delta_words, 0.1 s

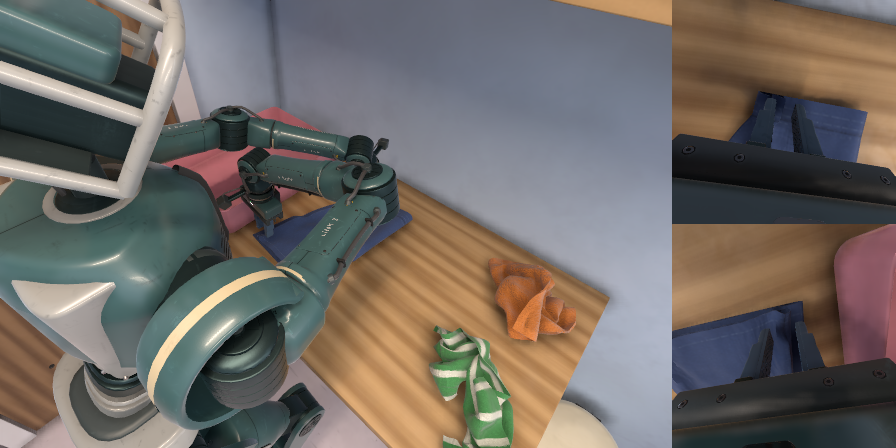R -171 675 629, -5 100 6, -66 -8 74, 28. L 132 676 763, 33 90 29, 66 0 -75, 21. Base. Camera 1475, 1 72 69, 100 -2 0

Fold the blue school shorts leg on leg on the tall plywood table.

R down 6 tipaway 0 L right 2 down 4 away 1 tipaway 0
